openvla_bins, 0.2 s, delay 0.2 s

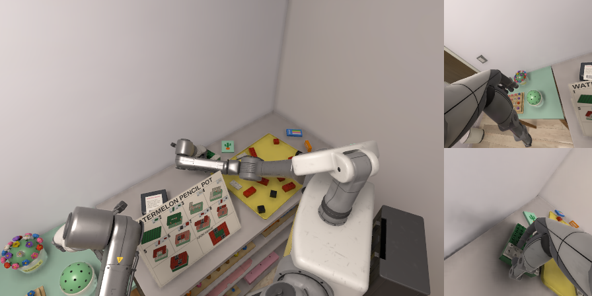R -132 72 1509, -4 69 73, 64 -54 55, 13, tips 16 30 123, 18 70 124, 7 48 67, -11 46 60. L -351 266 712, 1 73 68, 91 28 -32, 104, tips 9 10 133, 25 -112 135, 6 -113 135, -11 -113 131. Base. Camera 1913, -1 -73 -68

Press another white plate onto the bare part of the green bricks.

128 127 127 128 128 128 40 128 127 128 128 129 128 128 128 128 128 128 128 128 128 128 128 128 128 255 128 128 128 128 128 128 128 128 128 128 128 128 128 128 128
